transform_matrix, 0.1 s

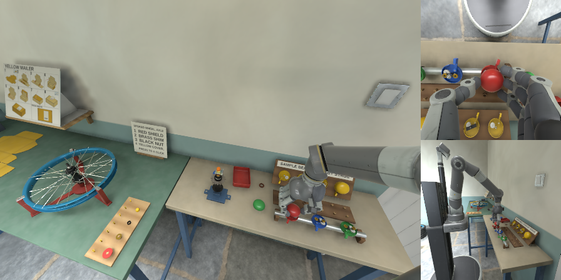R 451 -79 100, -1 0 -100, 9 100 0, 46, tips 0 -33 176, 30 28 177, 0 36 179, -30 27 177. Base. Camera 24 175 734, 76 17 -62, 22 -98 0
matrix: -0.996 0.093 -0.007 0.451 0.093 0.996 -0.002 -0.079 0.007 -0.002 -1.000 0.100; gripper: 0.046; thumb: 0.000 -0.033 0.176; index: 0.030 0.028 0.177; middle: 0.000 0.036 0.179; ring: -0.030 0.027 0.177
base: 0.000 0.000 0.000

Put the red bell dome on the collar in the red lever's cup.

matrix: -0.996 0.094 -0.007 0.450 0.094 0.996 -0.002 -0.079 0.007 -0.002 -1.000 0.100; gripper: 0.031; thumb: 0.000 -0.029 0.175; index: 0.030 0.029 0.177; middle: 0.000 0.027 0.177; ring: -0.030 0.028 0.177
